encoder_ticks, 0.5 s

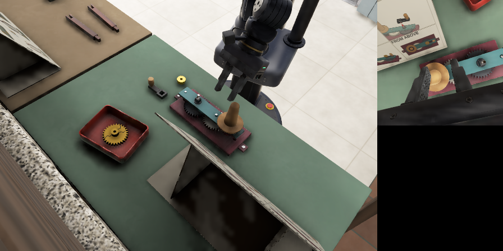R joints -18 14 97 -24 45 -131, 513 77 175, 49 -15 -86, -31 -95 -2, 35. Torso joints 417. Base. Camera 1043 220 761, -53 -24 -81, -48 87 6
1848,2204,3154,1777,2562,559,35,417,0,0,2048

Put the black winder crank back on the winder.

2016,2207,3226,1756,2507,612,35,417,0,0,2048
